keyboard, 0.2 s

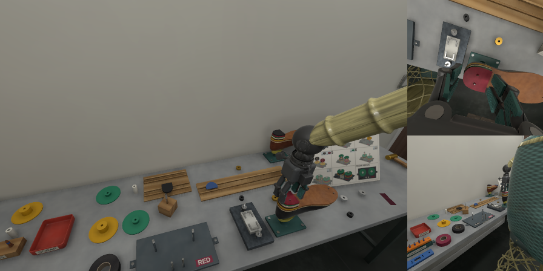R 304 537 447, 0 100 0, 96 0 27, 64. Base. Camera 736, 0 54 84, 100 0 0

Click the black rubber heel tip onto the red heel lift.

> a20 r11 w7 q4
